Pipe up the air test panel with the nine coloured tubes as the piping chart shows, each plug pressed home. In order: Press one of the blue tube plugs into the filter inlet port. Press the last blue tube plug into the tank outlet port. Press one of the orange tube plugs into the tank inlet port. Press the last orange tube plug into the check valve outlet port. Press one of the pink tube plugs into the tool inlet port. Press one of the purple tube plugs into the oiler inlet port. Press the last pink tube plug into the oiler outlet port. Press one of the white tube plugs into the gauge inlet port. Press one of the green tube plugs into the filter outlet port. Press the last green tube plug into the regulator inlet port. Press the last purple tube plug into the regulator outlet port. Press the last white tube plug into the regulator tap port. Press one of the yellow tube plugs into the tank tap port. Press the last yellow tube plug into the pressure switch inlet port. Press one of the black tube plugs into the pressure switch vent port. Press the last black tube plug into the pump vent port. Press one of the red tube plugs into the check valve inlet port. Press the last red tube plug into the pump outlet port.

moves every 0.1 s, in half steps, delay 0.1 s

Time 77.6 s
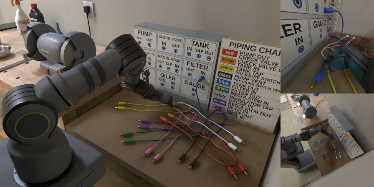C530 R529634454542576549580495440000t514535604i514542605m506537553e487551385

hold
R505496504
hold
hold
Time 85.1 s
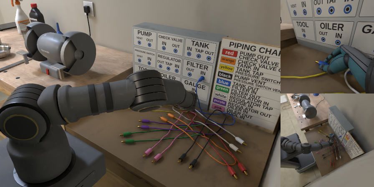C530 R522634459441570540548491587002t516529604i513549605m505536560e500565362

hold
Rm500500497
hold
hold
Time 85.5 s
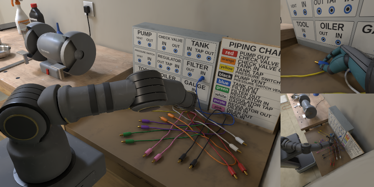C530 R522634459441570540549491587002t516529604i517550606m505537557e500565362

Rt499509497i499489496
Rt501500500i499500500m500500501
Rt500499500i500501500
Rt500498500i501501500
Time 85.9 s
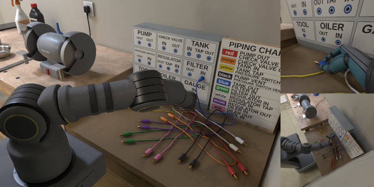C530 R522634459441570540549491587003t517529604i516551606m505537556e500565362

Rt499497500i501501500
Rt499497500i501501499
Rt498496500i500501499
hold
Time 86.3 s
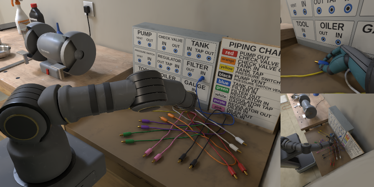C530 R522635459441570540549491587005t518528604i517553606m505537557e500565362

R500502500t498496501
R500506500t495496501i496503500m500500505
R500508500t496502500i497497499
Rt496509498i498490497m500500501
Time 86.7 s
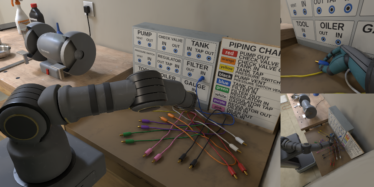C530 R522635459441570541549491587006t518527603i515555605m505536559e500565362

Rt497514495i501484494m500500497
Rt497512496i501487495m500500497
Rt497504499i500494498m500500497
Rt496500501i499498500m500500497
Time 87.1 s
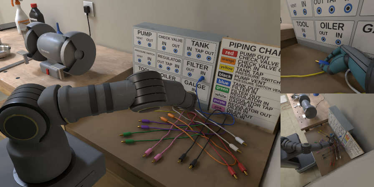C530 R522635459441570541549490587001t517530603i514551604m505536558e500565362

Rt497505499i500492498
Rt498512496i502486495m500500498
Rt498514494i502484494m500501498
Rt498516494i502483494
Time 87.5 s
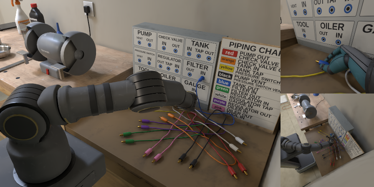C530 R522635459441570541549490587002t517530603i514552604m505537555e500565362

Rt498515494m500501498
hold
hold
R502510499497500499500
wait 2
R502504499
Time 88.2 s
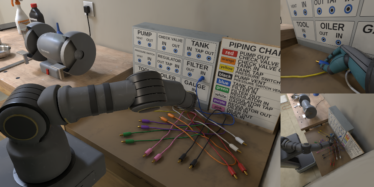C530 R521634459441570541548490587002t516531603i513551604m505538553e500565362

R502496499
R507478496
R512456490498504501500
R520428483500514500500t499509497i502489496
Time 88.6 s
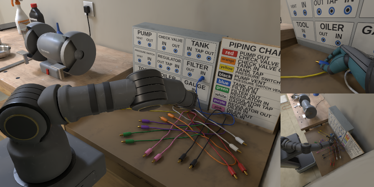C530 R522632458442570540549491587002t516531603i513551605m505538553e500563361

R526410474497526499500t499504499i501494498
R529394463497542499500
R530386455496556500500
R529384449497570502500t500508497i501492497
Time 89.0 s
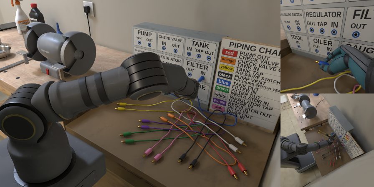C530 R528615453452571551566492574003t515529604i513551605m505538553e497547352

R528388447495576503500t501511496i502490497
R529396449495580503500t501513495i502489496
R532404454495580503500t501514495i502487495
R537414458495580503500t501515494i502485494e427414504
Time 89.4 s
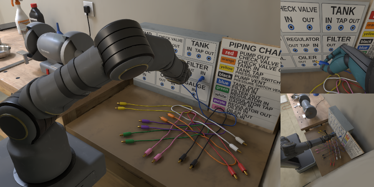C530 R534597445478572566593495537002t515530603i513551605m505538553e487529342

R540424463495580503500t502516494i503484494e426422528
R540434465496582505500t502517493i503483493e433438540
R539442468498582504500
R539450468498582504500
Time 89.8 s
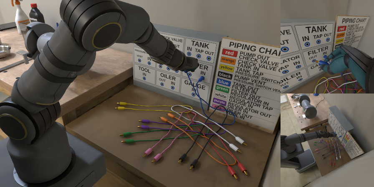C530 R541585439508573568600497491002t516530603i513551604m505538553e475518347

R542458469498580504500
R541466479498572504500
R540474492499560503500
R538484507499542503500
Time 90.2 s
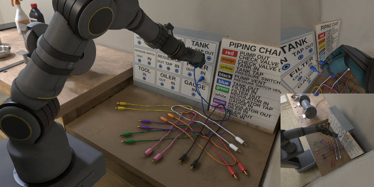C530 R549579434534574558587499450001t516530603i513551604m505538553e474517354

R534492521501526502500
R528496522
R520498520500506500500t500515494i502485494
R512498511t500513495i502487495
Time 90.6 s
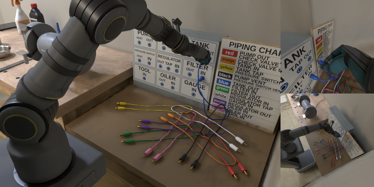C530 R554578437540575554580500440002t516530603i513551604m505538553e478521359

Rt499507498i501493498
R502500503t499506498i501494498
hold
Rt500507498
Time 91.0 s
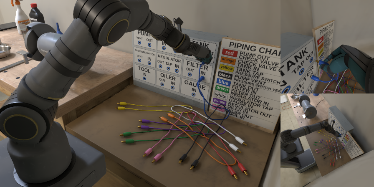C530 R554578438540575553580500440003t516530604i513552605m505538553e479522360

Ri501493498
hold
hold
hold
hold
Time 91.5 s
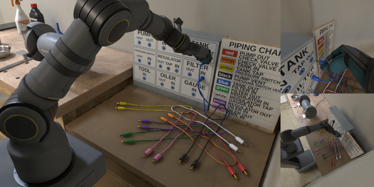C530 R555578438540575553580500440003t516530604i513552605m505538553e479522360

R504498507493498504500
R509496514489498509500
R511496517489498509500
R510498515
R507500512
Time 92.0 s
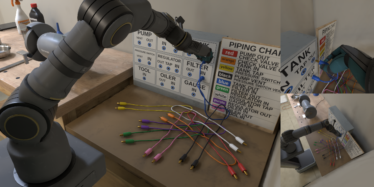C530 R556577440536579550580500440003t516530604i513552605m505538553e481525363

R507500507
R506500506
R507502503
R506502506
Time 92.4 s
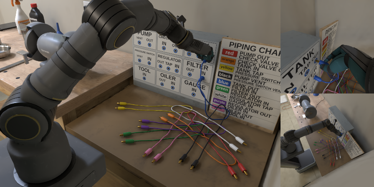C530 R557577441536579550580500441003t516530604i513552605m505538553e482526364

R506500506
R503498505
hold
Rt502509497i501491498
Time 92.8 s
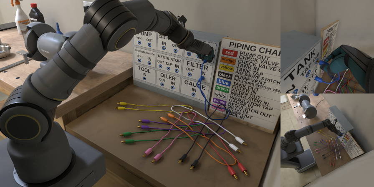C530 R557577442536579550580500440003t515530604i513552605m505538553e482527364

Rt503511496i502489497
Rt503513495i502487496
R502498503t503517493i503483493
R504498507t503522490i504477490
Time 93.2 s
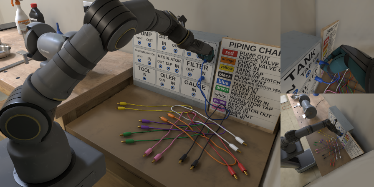C530 R557577442536579550580500440002t516530604i513551605m505538553e482527364

R505498511500504500500t503523489i505477489
R507500515500508500500
R509500518500512500500
R509500518500514500500i505477489
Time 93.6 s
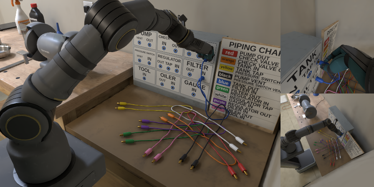C530 R558577443538579548579500438000t516531603i513551605m505538553e483528367

R509500518500514500500
R509502518500510500500
R509502518
hold
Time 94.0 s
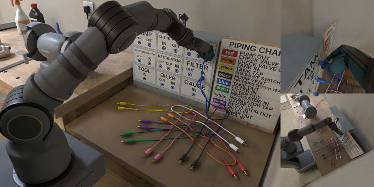C530 R558577444541579545574500432000t513532603i513552605m505538553e483531371

hold
R507502515502500499500t509522490
hold
Rt504521490i505475488
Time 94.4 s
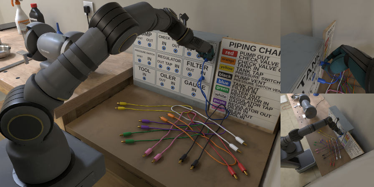C530 R559577444542579545573500432000t512532603i513552605m505538553e483531371

hold
hold
R503502508500498500500t504520491i505476489
R502502503500492500500t502510496i502488496
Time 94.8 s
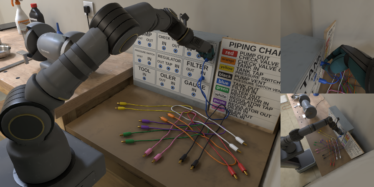C530 R559577445542579545573500432000t511533603i513552605m505538553e483531371

R500502500500486500500t501500500i500500501
R498502494500482500500t500499500i500501500
R494502487500482500500t500498500i500501500
R486504474500486500500t500498500i500501499
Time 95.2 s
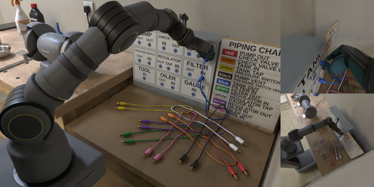C530 R559577444539579548578500437003t512531603i513554606m505538553e483529368

R479504463
R482502469
Rt500499500i500499500
Rt500497501i500499500m500500502
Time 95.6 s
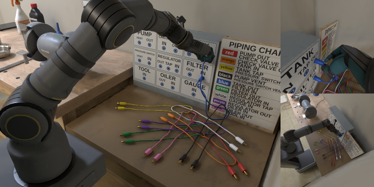C530 R556578439537579549581500441005t512529603i513555605m505538553e481524362

Rt500496501m500499506
Rt501496501m500499504
Rt501500501i500498500m500499508
Rt501503500i500496500
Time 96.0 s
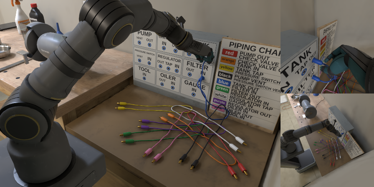C530 R556578439536579549581500441007t512526604i513554605m505536557e481524362

Rt500504500
Rt500505500i500496500
Ri501496500
Rt500504500i500496500
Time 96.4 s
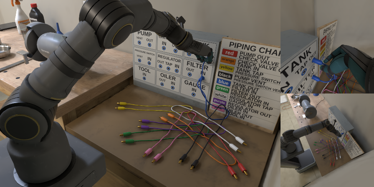C530 R556578439536579549581500441001t513530604i513550605m505536562e481524362

Rt500504500i500495500
Rt500504500i500495500
Rt500504500i501495500
Rt500506500i501494499
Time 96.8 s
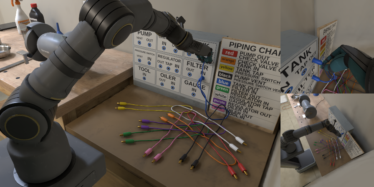C530 R556578439536579549581500441000t512532605i513546606m505536563e481524362

Rt500507499i501493498
Rt500507499i500496499
Rt501511496i502489496m500500499
Rt502517493i503482493m500500497
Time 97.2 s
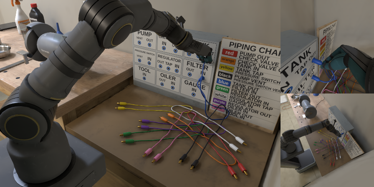C530 R556577439536579549581500441000t512533606i513546606m505536562e481524362

Rt502521491i504477490
Rm500500497
R503500505m500500497
R506500510
R510502512m500500497
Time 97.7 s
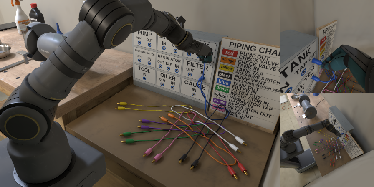C530 R556578439536579549580500441000t513533605i514545606m505536558e481525363

R512502516
R515502519m500500497
R515502519i504479491
Rt502516494i503485494m500501498
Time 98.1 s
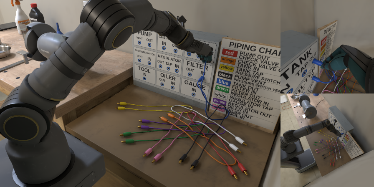C530 R557577439536579549580500440000t511533605i514545606m506536555e482526364

Rt502510497i502490497m500501500
Rm500501502
Rm500500503
hold
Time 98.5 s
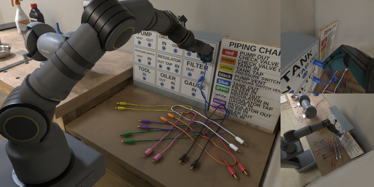C530 R557577440536579549580500440000t508533605i514544606m506537556e482526364

Rt505504499i500496499m500499502
Rt505494500i499507500m500500504
Rt505487500i498517501m500500505
Rt507485500i499518500
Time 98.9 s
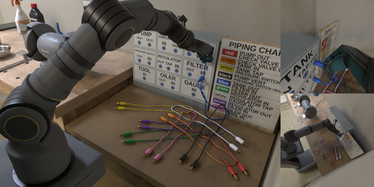C530 R558577441536579549580500441003t508528605i513550606m506537560e482527364

Rt506487499i500513498
Rt502494499i500504498
Rt500499500i500499499
hold
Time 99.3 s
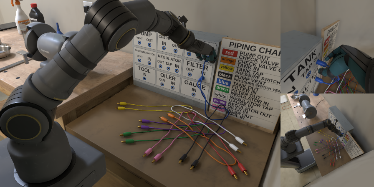C530 R558578442536579549581500441019t513518604i513561605m506537562e482527365

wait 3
R500498500
R498492497
R493482493
R487470482500498500500e491482478
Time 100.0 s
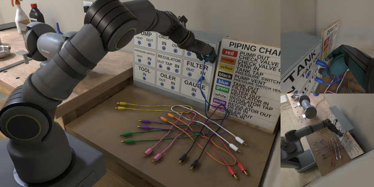C530 R558577441536579549581500441018t513518605i513560605m506537562e482526364

R481460474500494500500
R479460463502484499500
R475468457502472496500
R472494452503454493500
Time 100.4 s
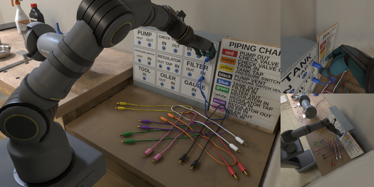C530 R555571437534579552584500445018t513519605i513560605m506537562e477520356

R471520447504440491500
R470546445505428492500
R466562443507422493500
R461576442507420496500
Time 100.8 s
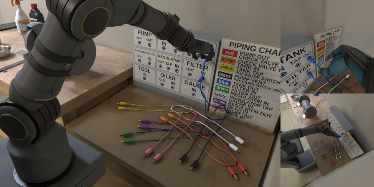C530 R549574429518576562597496477018t513519605i513560605m506537562e470514344

R456588442507420496500
R456600450508422497500
R461608461508426497500
R470620479509430499500
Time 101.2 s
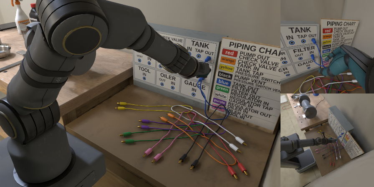C530 R542589420490573567597493522018t513519605i513560605m506537562e476523328

R479630497506436498500
R488632510504446500500
R494622516503454501500
R495596515501466502500
